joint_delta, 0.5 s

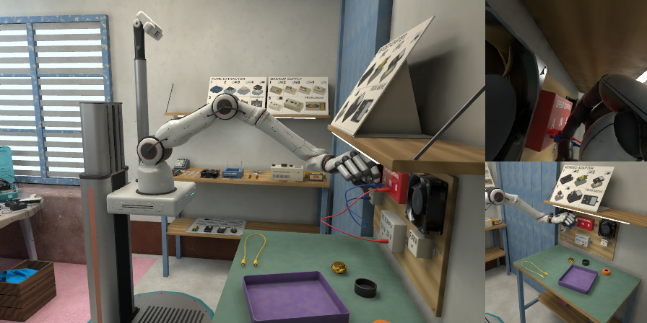R joints 2 53 71 -130 80 125, 889 -258 1045, 54 -63 -56, 3 -65 76, 0, tips 24 54 155, 26 78 158, 9 64 89, -14 62 79, -32 60 72. Torso joints 517. Base. Camera 604 -1299 1297, -13 98 -18, 99 13 1

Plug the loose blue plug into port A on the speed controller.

R494522467500521495501t505522488i505479486m500500500r500500500l501500500 B500500500
